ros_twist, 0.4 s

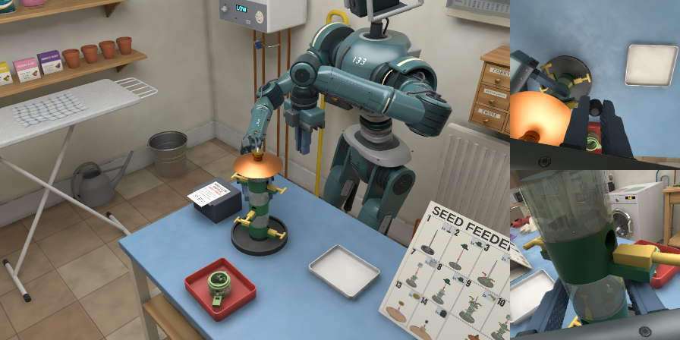R 548 269 1046, 26 95 -17, 97 -26 0, 57. L 446 327 1207, -2 0 -100, -18 98 0, 14. Base. Camera 911 1218 1788, -29 -79 -54, -93 36 -2

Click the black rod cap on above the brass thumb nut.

right_twist: {linear: {x: 0.000, y: 0.000, z: 0.000}, angular: {x: 0.00, y: 0.00, z: 0.00}}
right_gripper: {position: 0.049}
left_twist: {linear: {x: 0.207, y: -0.107, z: 0.043}, angular: {x: 0.01, y: 0.00, z: 0.02}}
left_gripper: {position: 0.000}
cmd_vel: {linear: {x: 0.000, y: 0.000}, angular: {z: 0.000}}
